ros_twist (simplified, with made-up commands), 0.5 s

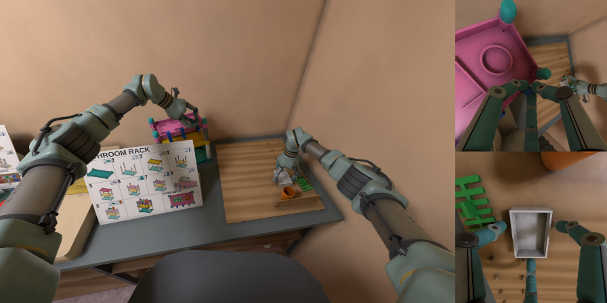R 626 -258 33, 0 0 -100, 33 94 0, 91, tips 0 -54 146, 46 27 147, -46 27 147. L 724 172 276, 37 -50 -79, 39 -69 61, 7, tips 0 9 146, 11 -6 147, -11 -5 147. Base. Head 2 43. Camera 111 3 673, 73 2 -69, 3 -100 0

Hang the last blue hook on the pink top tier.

right_twist: {linear: {x: 0.000, y: 0.000, z: 0.000}, angular: {x: 0.00, y: 0.00, z: 0.00}}
right_gripper: {position: 0.092}
right_thumb: {thumb_x: 0.000, thumb_y: 0.000, thumb_z: 0.000}
right_index: {index_x: 0.000, index_y: 0.000, index_z: 0.000}
right_middle: {middle_x: 0.000, middle_y: 0.000, middle_z: 0.000}
left_twist: {linear: {x: -0.002, y: 0.000, z: -0.024}, angular: {x: 0.00, y: 0.00, z: 0.00}}
left_gripper: {position: 0.000}
left_thumb: {thumb_x: 0.000, thumb_y: 0.000, thumb_z: 0.000}
left_index: {index_x: 0.000, index_y: 0.000, index_z: 0.000}
left_middle: {middle_x: 0.000, middle_y: 0.000, middle_z: 0.000}
cmd_vel: {linear: {x: 0.000, y: 0.000}, angular: {z: 0.000}}
head: {pan: 0.00, tilt: 0.00}
